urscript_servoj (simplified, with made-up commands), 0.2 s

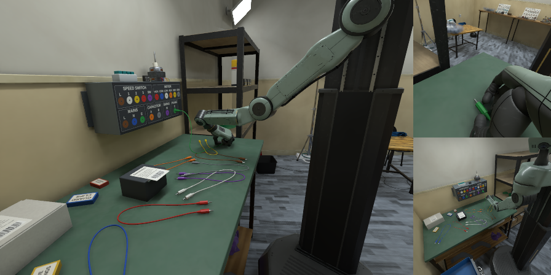R joints 83 40 45 -41 -103 152, -11 -608 798, -34 -29 -90, -66 75 0, 13, tips 22 34 128, 23 79 131, 8 52 89, -14 49 79. Torso joints 636. Base. Camera 868 90 1173, -69 -67 -28, -69 73 -3
servoj([1.4420, 0.6971, 0.7806, -0.7100, -1.8052, 2.6470])
rq_move(226)
set_thumb([0.022, 0.034, 0.128])
set_index([0.023, 0.079, 0.131])
set_middle([0.008, 0.052, 0.089])
set_ring([-0.014, 0.049, 0.079])
set_torso([0.636])
set_base([0.000, 0.000, 0.0000])

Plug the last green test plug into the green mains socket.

servoj([1.4420, 0.6973, 0.7802, -0.7091, -1.8043, 2.6469])
set_index([0.023, 0.078, 0.131])
set_ring([-0.014, 0.049, 0.080])
set_base([0.000, 0.000, -0.0003])
